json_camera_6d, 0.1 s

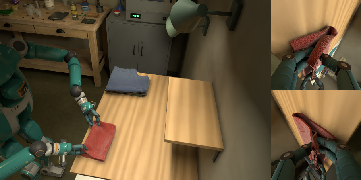R -269 315 1060, 74 20 65, -65 48 59, 1, tips 0 -9 143, 12 9 145, -12 10 145. L -226 204 1181, 55 83 -5, 65 -47 -60, 3, tips 0 10 145, 12 -11 147, -12 -9 146. Base. Camera 1783, 3 -75 -66
{"right": {"position": [-0.269, 0.315, 1.060], "rotation": [0.198, 0.853, -0.483, -0.648, 0.484, 0.589], "gripper": 0.001, "thumb": [0.000, -0.009, 0.143], "index": [0.012, 0.009, 0.145], "middle": [-0.012, 0.010, 0.145]}, "left": {"position": [-0.226, 0.204, 1.181], "rotation": [0.523, -0.293, 0.800, 0.651, -0.468, -0.597], "gripper": 0.003, "thumb": [0.000, 0.010, 0.145], "index": [0.012, -0.011, 0.147], "middle": [-0.012, -0.009, 0.146]}, "base": [0.000, 0.000, 0.000]}

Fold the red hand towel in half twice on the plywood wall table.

{"right": {"position": [-0.269, 0.314, 1.060], "rotation": [0.198, 0.853, -0.483, -0.647, 0.484, 0.590], "gripper": 0.000, "thumb": [0.000, 0.015, 0.129], "index": [0.012, -0.011, 0.135], "middle": [-0.012, -0.009, 0.136]}, "left": {"position": [-0.226, 0.203, 1.181], "rotation": [0.522, -0.294, 0.801, 0.653, -0.466, -0.597], "gripper": 0.000, "thumb": [0.000, -0.002, 0.139], "index": [0.012, 0.001, 0.142], "middle": [-0.012, 0.001, 0.141]}, "base": [0.000, 0.000, 0.000]}
